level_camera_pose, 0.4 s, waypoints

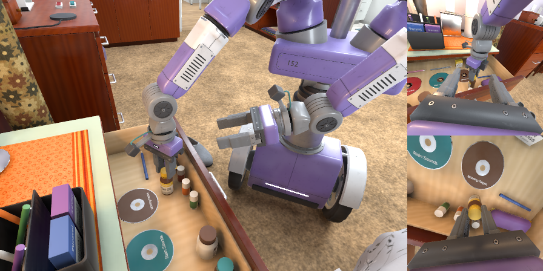R -89 502 471, 0 100 0, -83 0 55, 29. L 59 348 454, -95 31 4, 5 0 100, 66. Camera 596, 2 62 78, 100 -4 0
R478626368500600500417500555029 L515587363405531504505500600066

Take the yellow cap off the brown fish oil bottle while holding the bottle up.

R478623368500600500417500555000
